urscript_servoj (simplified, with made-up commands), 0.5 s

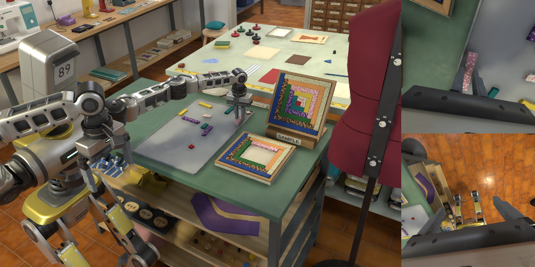R joints 150 17 -119 78 -35 98 -130, 395 -85 369, 0 0 -100, 0 -100 0, 110. L joints 73 82 -76 29 92 -86 -134, 268 757 32, 0 0 -100, -99 -15 0, 18. Torso joints 320. Base. Camera 1002 -487 927, -51 65 -56, 82 57 -8
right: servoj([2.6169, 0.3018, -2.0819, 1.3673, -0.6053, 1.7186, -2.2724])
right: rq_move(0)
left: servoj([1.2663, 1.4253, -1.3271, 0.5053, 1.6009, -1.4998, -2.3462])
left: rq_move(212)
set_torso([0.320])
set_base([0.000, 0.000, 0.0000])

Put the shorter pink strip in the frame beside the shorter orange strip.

right: servoj([2.6166, 0.3015, -2.0820, 1.3664, -0.6053, 1.7189, -2.2726])
left: servoj([1.4121, 1.4473, -1.2547, 0.7581, 1.4416, -1.6599, -2.1469])
left: rq_move(254)
set_base([0.000, 0.000, 0.0001])
